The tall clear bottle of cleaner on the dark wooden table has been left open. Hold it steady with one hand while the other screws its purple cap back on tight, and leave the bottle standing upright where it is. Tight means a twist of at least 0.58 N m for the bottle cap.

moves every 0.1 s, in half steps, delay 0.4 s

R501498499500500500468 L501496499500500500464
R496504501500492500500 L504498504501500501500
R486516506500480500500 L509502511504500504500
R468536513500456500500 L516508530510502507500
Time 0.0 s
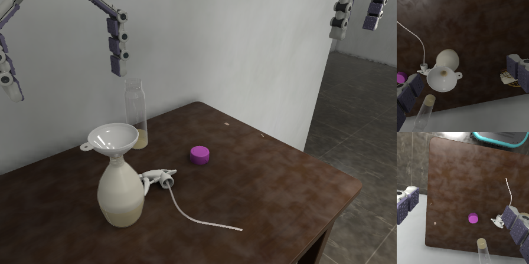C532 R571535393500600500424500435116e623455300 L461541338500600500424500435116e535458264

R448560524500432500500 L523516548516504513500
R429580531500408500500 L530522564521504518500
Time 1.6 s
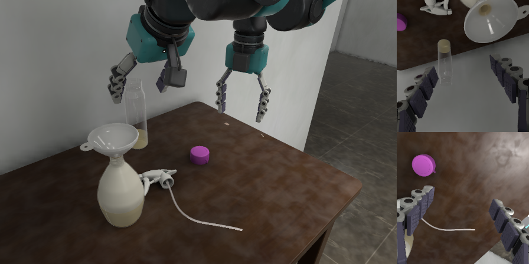C532 R523592416500600499597499475084e582477349 L475561382463578550419499442080e540459271

R449544523501448501500 L504536547524506515500
R468524513500468500500 L504524530517504511500
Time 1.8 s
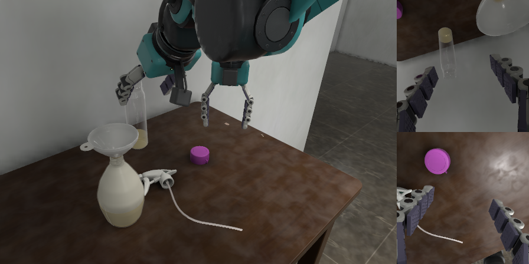C532 R515601419501600500600500508084e575485354 L475566388459570559418500443080e538461277

R483510506 L501512516
R493502501
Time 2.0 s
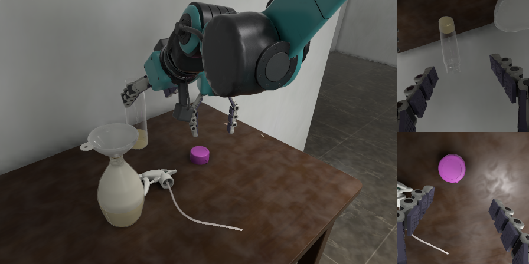C532 R509608422500600500595500532084e570492357 L476570395456561566417500445080e535465285

hold
R499496499501500501500
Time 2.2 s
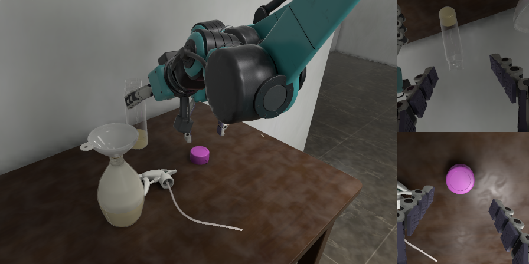C532 R505611424501600500590500543084e568496359 L476573398455556570416500446080e534468290

hold
hold
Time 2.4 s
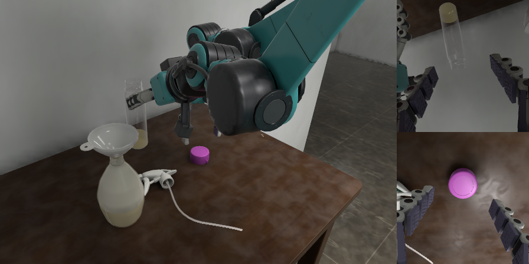C532 R504612424501600500589499545084e567498359 L476574399454554571416500446080e533469291

hold
hold
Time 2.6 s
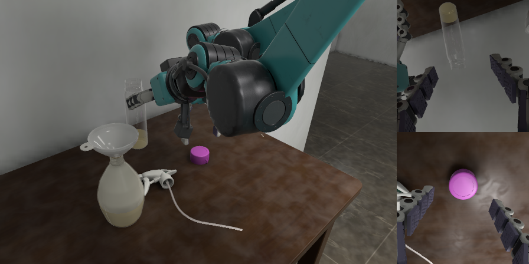C532 R504612425501600500589500545084e567498359 L476574399455554571416500446080e533469291

L501496499
R503494497 L503494497
hold
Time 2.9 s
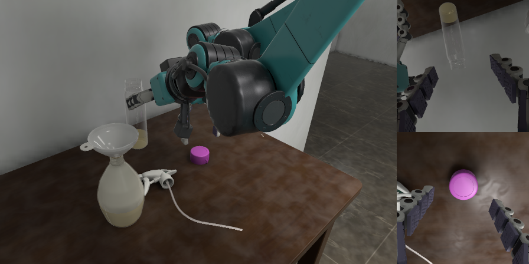C532 R504612424500600500589500545084e567498359 L476574399455554571416500446080e533469291

R503494497
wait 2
R500508500
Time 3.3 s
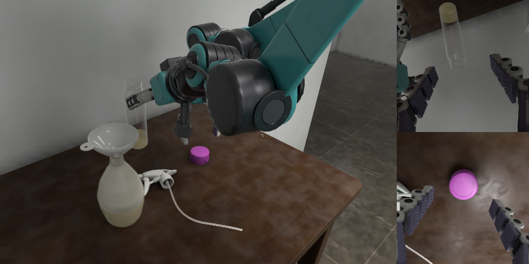C532 R504611424500600500589500545084e568497359 L476574399455554571416500446080e533469291

R500522500
R500544500
R499560501499500501500
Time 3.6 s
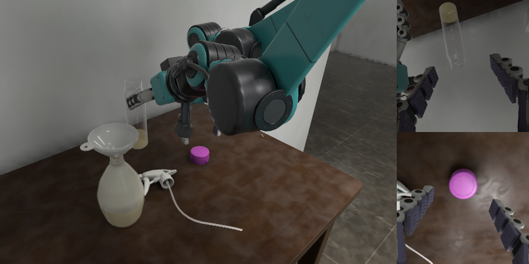C532 R504611424500600500589500545084e568497359 L476574399455554571416500446080e533469291

R499564501
R499558501
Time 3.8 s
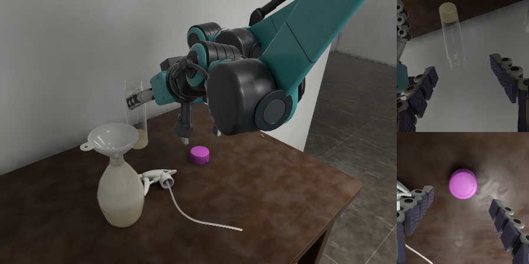C532 R504612424500600500589500545084e567498359 L476573399455554571416500446080e533469291

R500538497
R500520497500500500460
